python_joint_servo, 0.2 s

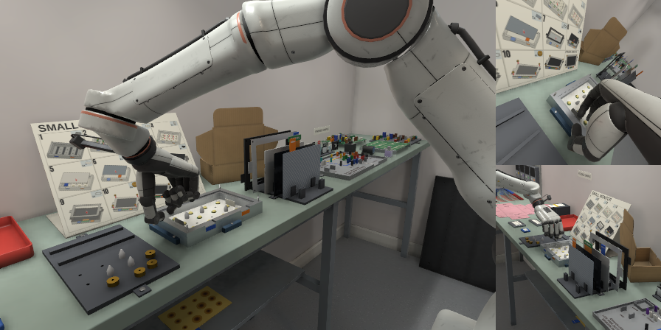R joints -23 33 78 -67 89 80, 707 115 49, 2 -4 -100, 35 -94 4, 6, tips 25 47 155, 25 86 157, 9 62 105, -14 57 94, -31 55 84. Torso joints 405. Base. Camera 129 449 339, 66 -70 -25, -73 -68 -2
arm.servo_j([-0.398, 0.580, 1.369, -1.175, 1.552, 1.397])
arm.gripper.move(0.006)
arm.move_thumb(0.025, 0.047, 0.155)
arm.move_index(0.025, 0.086, 0.157)
arm.move_middle(0.009, 0.062, 0.105)
arm.move_ring(-0.014, 0.057, 0.094)
arm.move_little(-0.031, 0.055, 0.084)
torso.move(0.405)
base.move(0.000, 0.000, 0.000)

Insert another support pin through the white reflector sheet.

arm.servo_j([-0.476, 0.651, 1.258, -1.197, 1.715, 1.410])
arm.move_little(-0.030, 0.055, 0.084)
